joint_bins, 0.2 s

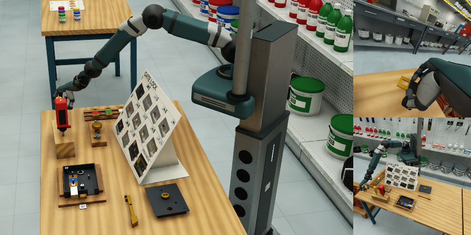R joints -28 65 74 -1 31, 686 365 51, -1 35 -94, 100 6 1, 15, tips 16 25 107, 18 65 108, 6 44 68. Torso joints 695. Base. Camera -788 1656 1080, 49 -73 -48, -82 -57 3

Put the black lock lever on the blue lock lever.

122 107 136 142 128 29 128 128 128 128 128 128 128 128 128 128 128 128 128
